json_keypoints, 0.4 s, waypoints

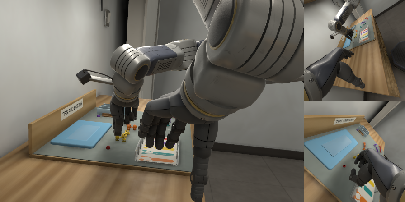R 520 40 57, 1 -4 -100, 27 -96 4, 7, tips 17 31 106, 18 64 108, 6 44 74, -10 40 66, -21 39 59. L 349 394 145, 8 -18 -98, -40 89 -20, 96, tips 15 12 123, 21 -106 124, 4 -106 125, -13 -107 122, -28 -104 102. Base. Camera 358 780 313, 10 -97 -21, -99 -11 8
{"right": {"points": [519.0, 45.2, 177.1, 516.1, 53.6, 56.7, 523.5, 27.4, 57.7], "thumb": [17.2, 31.2, 106.4], "index": [17.7, 63.5, 107.6], "middle": [6.3, 43.6, 74.2], "ring": [-9.8, 40.5, 66.3], "little": [-21.1, 39.2, 59.4]}, "left": {"points": [339.4, 415.7, 262.6, 326.0, 445.4, 133.4, 372.5, 341.8, 156.8], "thumb": [15.1, 12.0, 123.1], "index": [21.1, -105.7, 124.2], "middle": [4.0, -106.2, 125.3], "ring": [-12.5, -106.9, 121.5], "little": [-28.1, -104.4, 102.2]}, "base": [0.0, 0.0, 0.000]}

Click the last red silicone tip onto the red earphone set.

{"right": {"points": [527.3, 44.6, 155.7, 524.3, 53.1, 35.2, 531.8, 26.8, 36.3], "thumb": [17.1, 32.0, 106.7], "index": [17.6, 63.4, 107.5], "middle": [6.3, 43.6, 74.4], "little": [-21.6, 39.2, 58.8]}}
